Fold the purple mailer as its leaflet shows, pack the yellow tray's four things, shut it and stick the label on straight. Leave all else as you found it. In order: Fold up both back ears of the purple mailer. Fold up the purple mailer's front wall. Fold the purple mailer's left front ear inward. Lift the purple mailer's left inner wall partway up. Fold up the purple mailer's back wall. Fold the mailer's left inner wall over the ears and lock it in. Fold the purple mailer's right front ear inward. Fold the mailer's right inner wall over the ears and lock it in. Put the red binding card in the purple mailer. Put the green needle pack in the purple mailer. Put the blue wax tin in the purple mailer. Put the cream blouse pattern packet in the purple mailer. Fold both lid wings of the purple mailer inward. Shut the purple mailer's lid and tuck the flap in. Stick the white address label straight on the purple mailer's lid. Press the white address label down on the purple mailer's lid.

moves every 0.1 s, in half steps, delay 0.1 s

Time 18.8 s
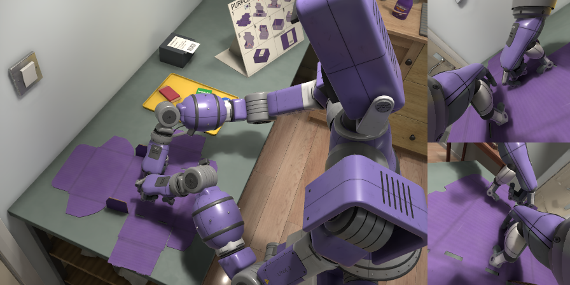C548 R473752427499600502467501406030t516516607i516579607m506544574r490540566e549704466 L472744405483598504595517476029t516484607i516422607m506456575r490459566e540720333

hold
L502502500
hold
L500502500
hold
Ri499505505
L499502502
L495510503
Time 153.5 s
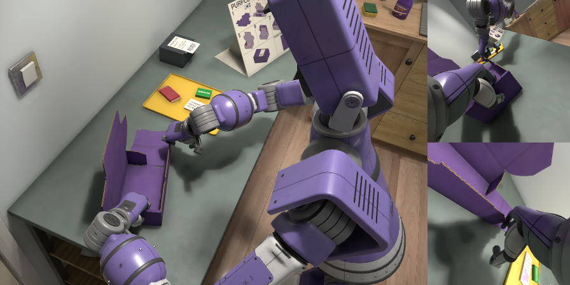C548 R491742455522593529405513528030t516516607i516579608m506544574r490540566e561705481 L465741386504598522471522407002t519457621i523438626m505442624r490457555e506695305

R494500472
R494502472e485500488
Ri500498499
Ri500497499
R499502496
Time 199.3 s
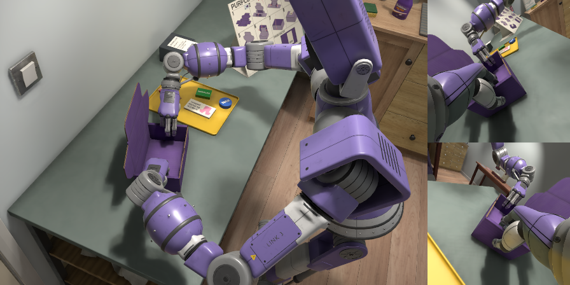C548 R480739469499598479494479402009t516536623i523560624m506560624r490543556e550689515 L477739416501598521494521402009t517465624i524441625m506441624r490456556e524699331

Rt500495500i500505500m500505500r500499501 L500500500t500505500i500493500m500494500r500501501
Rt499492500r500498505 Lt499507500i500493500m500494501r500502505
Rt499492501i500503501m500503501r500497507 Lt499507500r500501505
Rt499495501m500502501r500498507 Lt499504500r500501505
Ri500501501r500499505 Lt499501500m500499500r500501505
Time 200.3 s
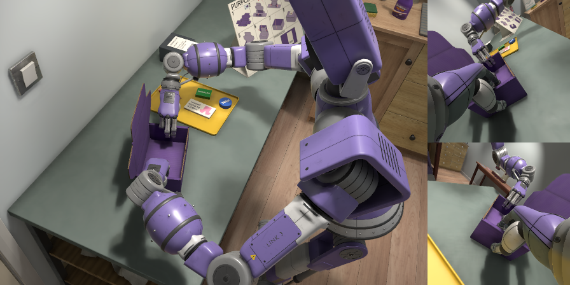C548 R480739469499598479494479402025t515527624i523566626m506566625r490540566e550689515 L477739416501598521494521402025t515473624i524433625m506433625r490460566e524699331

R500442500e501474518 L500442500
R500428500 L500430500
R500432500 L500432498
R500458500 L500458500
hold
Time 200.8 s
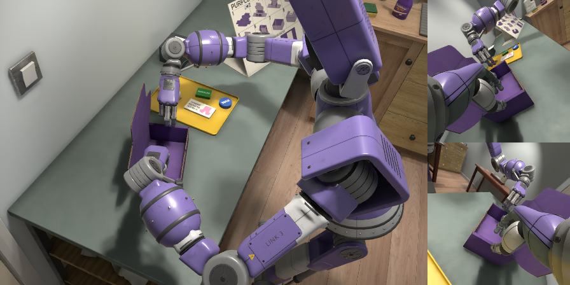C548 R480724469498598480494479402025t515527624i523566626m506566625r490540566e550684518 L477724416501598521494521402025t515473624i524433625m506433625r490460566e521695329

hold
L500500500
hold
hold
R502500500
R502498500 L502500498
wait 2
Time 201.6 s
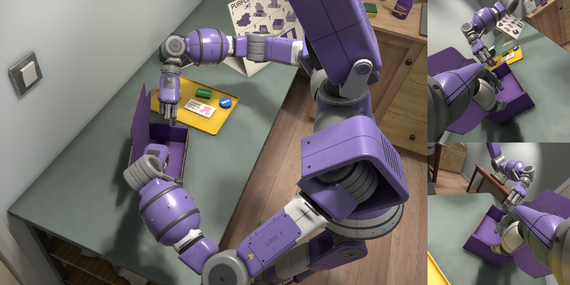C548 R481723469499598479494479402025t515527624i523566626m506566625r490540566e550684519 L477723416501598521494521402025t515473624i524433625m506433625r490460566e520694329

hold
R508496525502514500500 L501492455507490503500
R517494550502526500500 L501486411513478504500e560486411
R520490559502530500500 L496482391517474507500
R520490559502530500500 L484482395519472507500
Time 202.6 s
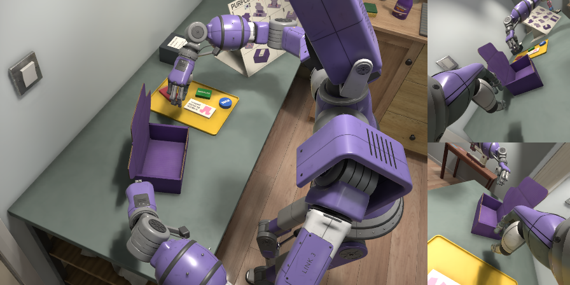C548 R486720489493598484461483409025t515527624i523566626m506566625r490540566e568677530 L465716380481589542526545415025t515473624i524433625m506433625r490460566e543689304

L417482441519468507500
L416482445519470507500
L414480448519470507500e481512519
L414482448519470507500
R500500500 L419484451517472507500
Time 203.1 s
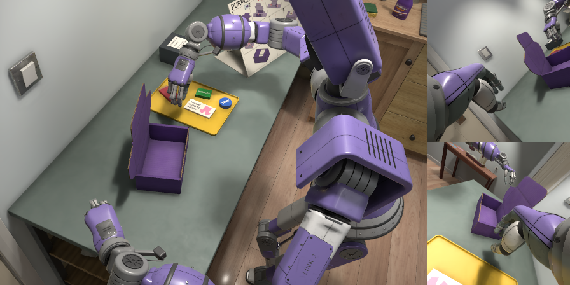C548 R486721489493599484462483409025t515527624i523566626m506566625r490540566e568677530 L442710365463579549545562435025t515473624i524433625m506433625r490460566e539693309

L448490468511480504500
hold
hold
hold
L500500502
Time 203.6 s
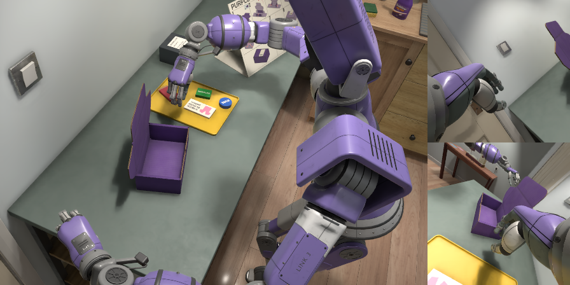C548 R486720489493599484462483409025t515527624i523566626m506566625r490540566e568677530 L433708359455574550550567445025t515473624i524433625m506433625r490460566e537694312

hold
E492504
E468515
E435532
E403547
E384557
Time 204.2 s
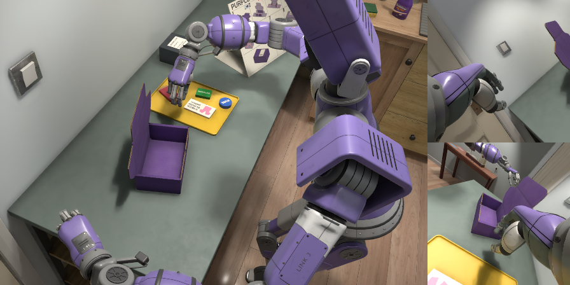C548 R486720489493599484462483409025t515527624i523566626m506566625r490540566e568677530 L433708360455575550550567445025t515473624i524433625m506433625r490460566e537694312

E382558
E399549
E432533
hold
hold
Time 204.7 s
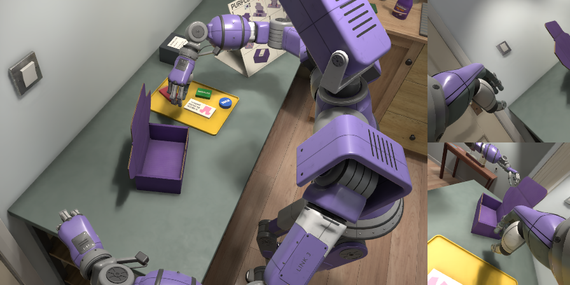C548 R486720489493599484462483409025t515527624i523566626m506566625r490540566e568677530 L433708360455575550550567445025t515473624i524433625m506433625r490460566e537694312

hold
hold
hold
hold
R487512541504514495500t500499500i500501500m501501500
R474522582508528494500t500494500i500507500m501507500e497488503
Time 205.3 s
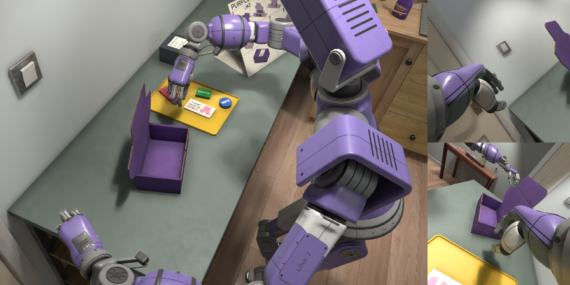C548 R486721489493599485461483410025t515527624i523566626m506566625r490540566e568677530 L433708360455575550550567445025t515473624i524433625m506433625r490460566e537694312

R468526603511534493500t500488500i500512500m500512500
R468528603512534492500t500484500i500516500m500516500 L500500500
R470528600512534492500i500512500m500512500
R470530597511532493500m500507500
R473546584509528495500t500497500
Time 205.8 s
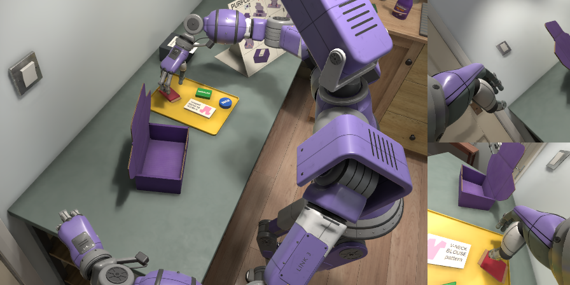C548 R478728516497600495434495425058t515510624i523584626m506583625r490540566e565676529 L433708360455575550550567445025t515473624i524433625m506433625r490460566e537694312

R478562568509522495500
R488544537507512498500
R495518512503504500500
hold
hold
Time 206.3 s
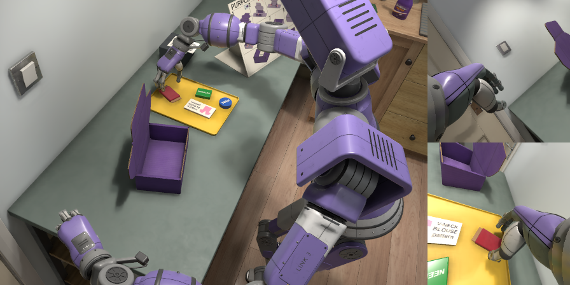C548 R474737528500600500425500434062t515508624i523585626m506585625r490540566e560679526 L433708359455575550550567445025t515473624i524433625m506433625r490460566e537694312

R498522493499500502500
R496544489497500503500
R498548490497500503500
R498532499
R500518500
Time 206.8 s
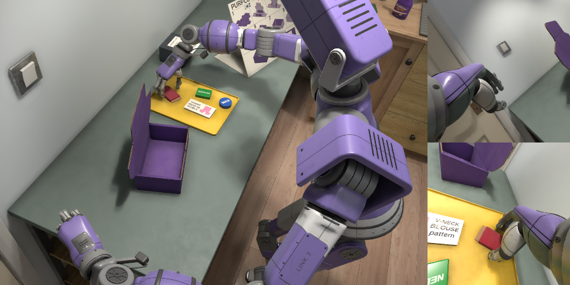C548 R474746527498600498425498434062t515508624i523585626m506585625r490540566e558683523 L433708360455575550550567445025t515473624i524433625m506433625r490460566e537694312

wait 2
Rt500503500i500498500m500497500
Rt500509500i500493500m500492500
Rt500512500i500489500m500489500
Rt500503500i500500499m500499500
Rt500506499i500498499m500497499r500500498
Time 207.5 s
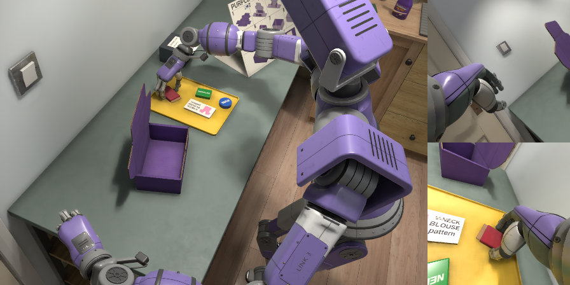C548 R474746527498600498425498434047t515516625i523577626m506577626r490540566e558683523 L433708359455575550550567445025t515473624i524433625m506433625r490460566e537694312

Rt501511498i500497499m500495498r500500497
Ri500495500
Rt501511499i500494500m500493499r500500497
Rt500510499r500500497
hold
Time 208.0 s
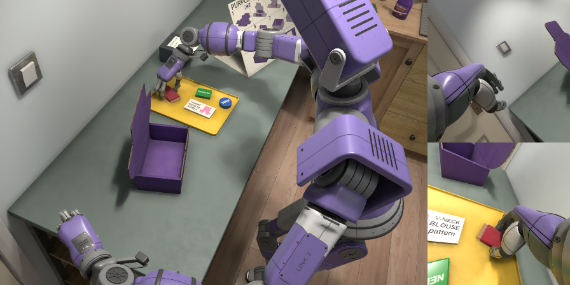C548 R474746527498600498425498434045t515518624i524578625m507578625r490540563e558683523 L433708360455575550550567445025t515473624i524433625m506433625r490460566e537694312

Rt500511498r500500497
R500496500
R500470500r500501497
R500442497e516470521
R508422481500506500500
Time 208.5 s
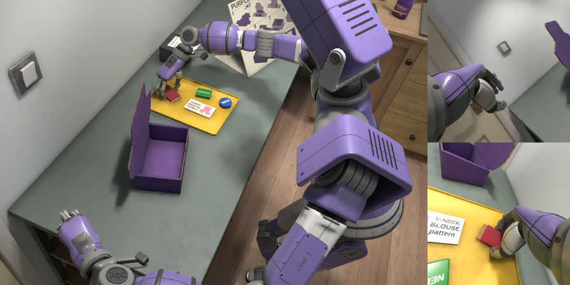C548 R474742527498600499425498434045t515518624i524577625m507577625r490541558e560680525 L433708360455575550550567445025t515473624i524433625m506433625r490460566e537694312

R516418459500516500500r500501499
R525438432500528500500
R534466409500534497500
R538480394498538499500r499501499
R535482394498538499500
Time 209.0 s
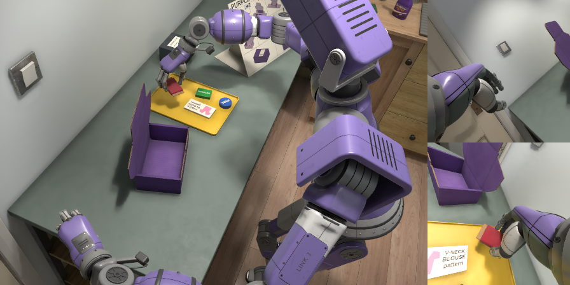C548 R479727513499600500414499449045t515518624i524577625m507577625r490542557e572672532 L433708360455574550550567445025t515473624i524433625m506433625r490460566e537694312

R528484393497538497500
R517484390497540497500
R498484392498538499500
R481484394500534500500
R472486395500530500500
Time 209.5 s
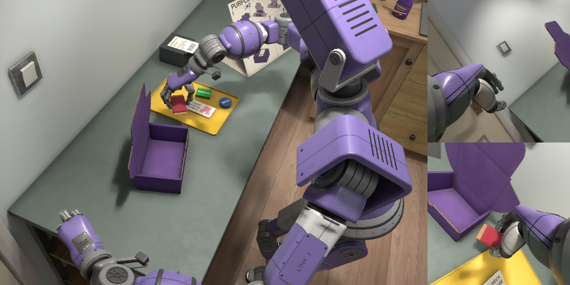C548 R484723485500600500402500481045t515518624i524577625m507577625r489543556e571675531 L433708360455575550550567445025t515473624i524433625m506433625r490460566e537694312

R473492390499524502500e413552439
R478496389499516502500
R483498391500512503500
R485500392502510501500
R485506395502508501500
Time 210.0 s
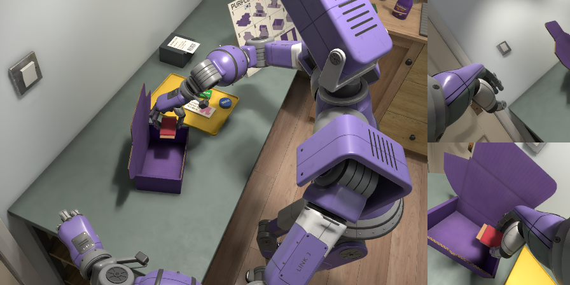C548 R478721453498600500400498502045t515518624i524577625m507577625r489543556e546691510 L433708360455575549550567445025t515473624i524433625m506433625r490460566e537694312

R487532409499508502500
R491564436499506502500e482532446
R498592465e507534469
R499600489e523534485
R500584500t502511499i499495499e524526493
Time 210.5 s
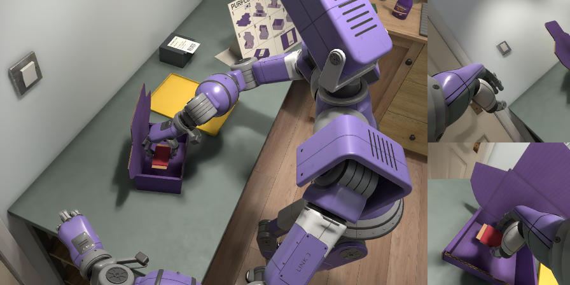C548 R475733436498600500400498507045t515518624i524577625m507577625r489543556e540698498 L433708359455575550550567445025t515473624i524433625m506433625r490460566e537694312

R502556501t501508499i499496499m500495499
R502528501t500503500i500499500m500498500
Rt499500500i500501500m500501500
Rt499499500i500502500m500502500
Rt500498500i500502500m500502500
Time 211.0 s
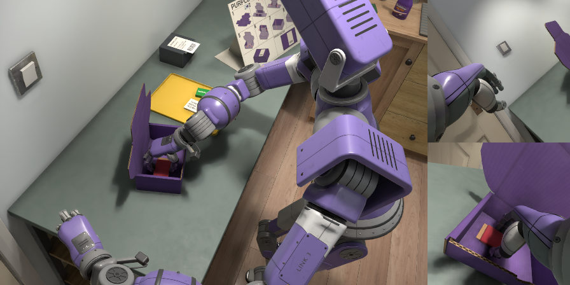C548 R475746436498600500400498507047t515516624i524578625m507578626r489543556e544702497 L433708359455575550550567445025t515473624i524433625m506433625r490460566e537694312

Rt500498500i500502500m500502500
Rt500497500i500503500m500503500
Rt500497500i500502500m500502500r500498504
Rr500499505
Rr501500506
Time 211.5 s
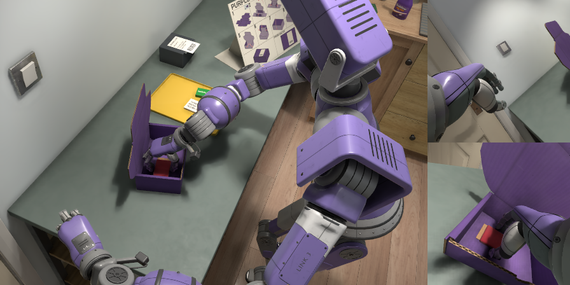C548 R475746436498600500400498507054t515513624i524582625m507581626r489542557e544702497 L433708359455575550550567445025t515473624i524433625m506433625r490460566e537694312

Rr501499506
hold
Rr500499503
hold
Rr500500501
R500494500
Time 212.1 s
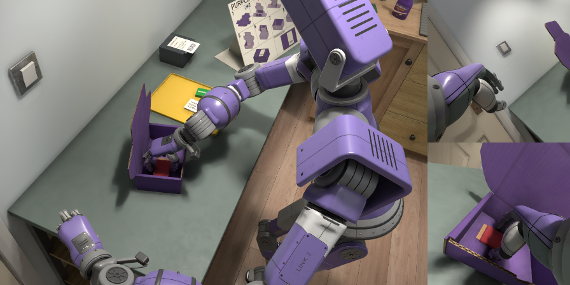C548 R475746436498600500400498507055t515512624i524582625m507581626r490540565e544702497 L433708360455575550550567445025t515473624i524433625m506433625r490460566e537694312

R500456500
R499414502
R501396508e471462513
R504400521501502498500
R508430553
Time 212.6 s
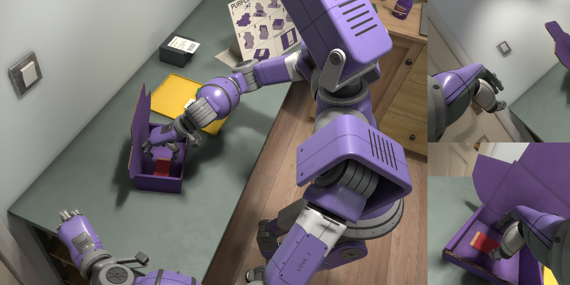C548 R475728437497600500400497507055t515512624i524582625m507581626r490540566e539695500 L433708359455574550550567445025t515473624i524433625m506433625r490460566e537694312

R513462585
R515484605500502497500
R515496608e560466575
R517504609500502497500e569462574
R521506607t500497500i500502500m500503500e575460566
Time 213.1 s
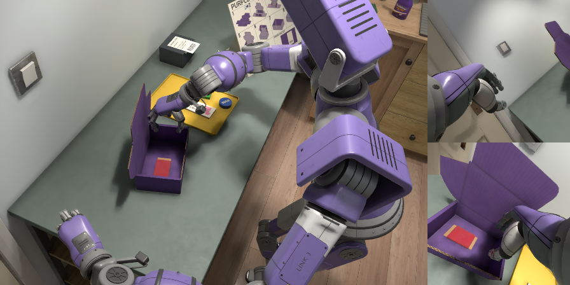C548 R478721458499600500400499509055t515512624i524582625m507581626r490540566e549689514 L433708360455574550550567445025t515473624i524433625m506433625r490460566e537694312

R527508602501504498500t500492500i500508500m500508500
R533510602
R538514599500504500500
R543516599498506499500
R544516598498506499500
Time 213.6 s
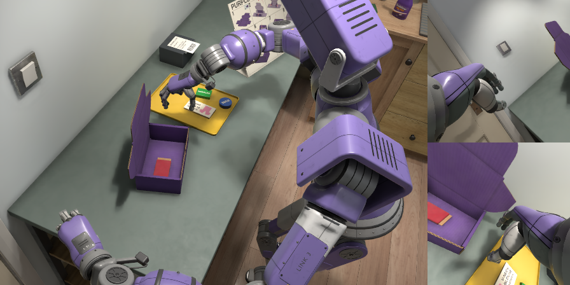C548 R486723486500600500401500511070t515505624i524589625m507589626r490540566e571678530 L433708360455574550550567445025t515473624i524433625m506433625r490460566e537694312

R544516598500506500500
R547518598500506500500
R546518595500506500500
R547516598501506498500
R545520596501506498500
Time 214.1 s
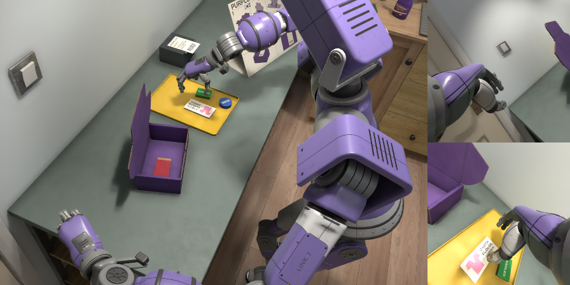C548 R500728515500600500401500517070t515504624i524589625m507589626r490540566e592655537 L433708359455574550550567445025t515473624i524433625m506433625r490460566e537694312

R538538580500504500500
R529554562
R518540535500502500500
R505514512
hold
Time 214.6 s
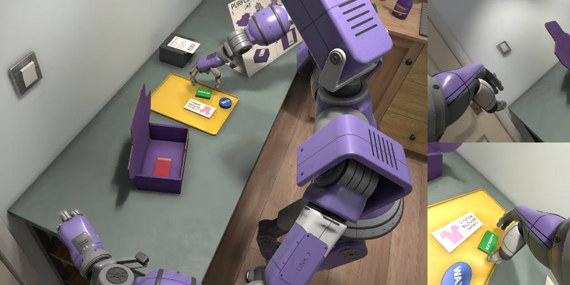C548 R507737531500600500402500520070t515504624i524589625m507589626r490540566e595650537 L433708360455575550550567445025t515473624i524433625m506433625r490460566e537694312

hold
R495522496500500503500t500501500i500499500
R492544494501500506500m500499500
R495548493
R497532497
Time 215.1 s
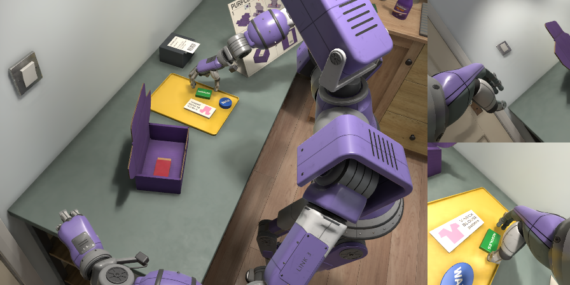C548 R507743530498600500402498520069t515505624i524589625m507589626r490540566e593655537 L433708360455575550550567445025t515473624i524433625m506433625r490460566e537694312

R500516500
R501506498
hold
Rt500503500i500497500m500497500
Rt500508500i500491500m500492500
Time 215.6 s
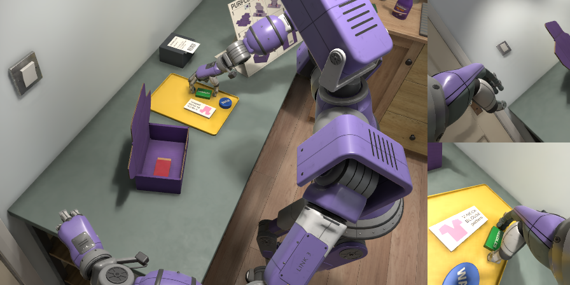C548 R506746530498600500402498520069t515505624i524589625m507588626r490540566e593657537 L433708359455575550550567445025t515473624i524433625m506433625r490460566e537694312

Rt500502500i500497500m500496500
Rt500505500i500498500m500497499r500500499
Rt500501500i500498500m500498500r500500501
Rt500504500i500495500m500495500r500500501
Rt500499500i500495500
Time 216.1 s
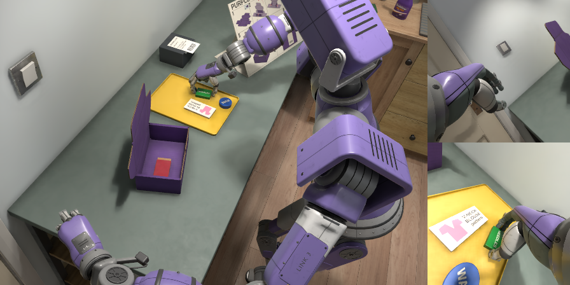C548 R506746530498600500402498520057t515511624i524582625m507582625r490540566e593657537 L433708359455575550550567445025t515473624i524433625m506433625r490460566e537694312

Rt500501500i500499500m500499500
Rt500507500i500499500m500499500r500500499
Rt501513499i500498500m499498499r500500497
Rt501514499i500496500m499495499
Rt501511499i499495500r500500497
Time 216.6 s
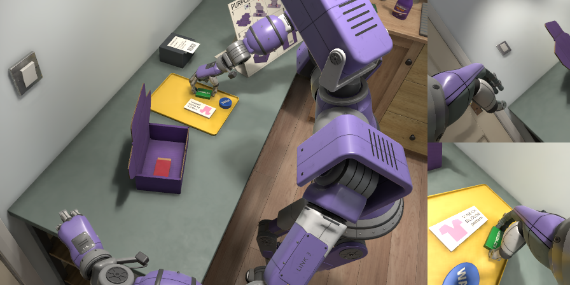C548 R506746530498600500402498520054t515512624i524581626m506581625r490540565e593657537 L433708360455575550550567445025t515473624i524433625m506433625r490460566e537694312

Rt500512499i499492499m500492499r500500497
Rr500500497
Rr500500497
R500496500
R500472500i500494500m500494499r500501497
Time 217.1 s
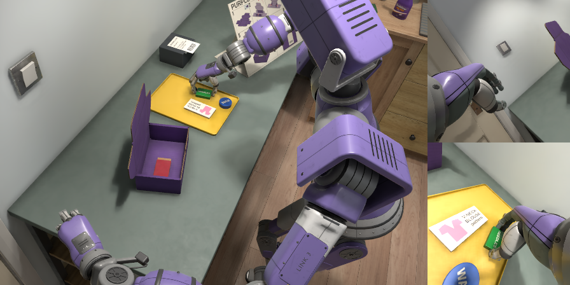C548 R506746530498600500402498520053t515512625i523580625m506580626r490540560e593657537 L433708360455575550550567445025t515473624i524433625m506433625r490460566e537694312

R497442500
R485424487
R469420472500498500500r500501498
R447442451500496500500
R434468433501496498500
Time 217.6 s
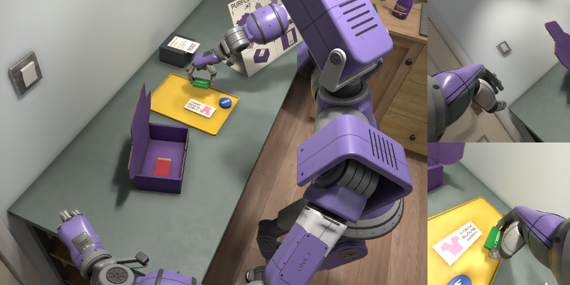C548 R500729524497600501402497519054t515512625i524580626m506580626r490542556e593653537 L433708359455574550550567445025t515473624i524433625m506433625r490460566e537694312

R438482415500494497500e447576493
R448484406500494500500e440566487
R460486400500494500500
R467488398500494500500
R470484398500494500500
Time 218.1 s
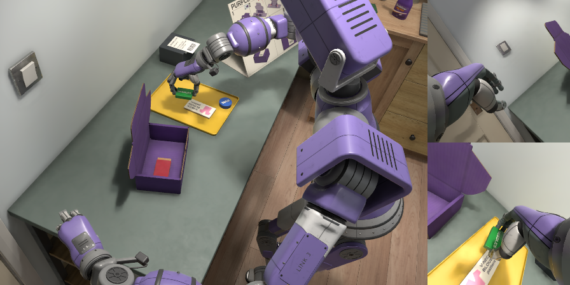C548 R488725502499600501401499514054t515512625i524580626m506580626r490542556e581669535 L433708360455575550550567445025t515473624i524433625m506433625r490460566e537694312

R472486395498494499500
R475488394500496500500
R475488392500494500500
R477492393e424540448
R479502400500496503500e431534446
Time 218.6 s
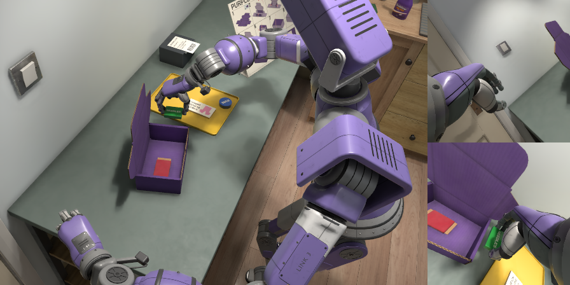C548 R480721471499600500400499509054t515512625i524580626m506580626r490542556e558685522 L433708359455575549550567445025t515473624i524433625m506433625r490460566e537694312

R482532415e452538448
R487564440500498503500
R492592465499498502500
R498600490
R502582501
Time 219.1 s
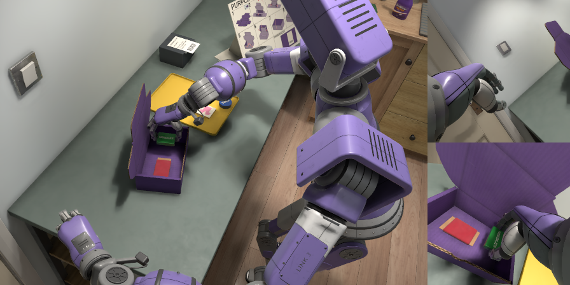C548 R477736457498600500400498507054t515512625i524580626m506580626r490542556e552694512 L433708359455575550550567445025t515473624i524433625m506433625r490460566e537694312

R502556501t501509499i499495499m500495499r500501500
R500528500t500503500i500498500m500498500
Rt500499500i500501500m500501500r500499500
Rt500499500i500502500m500502500r500499500
Rt500499500i500502500m500502500
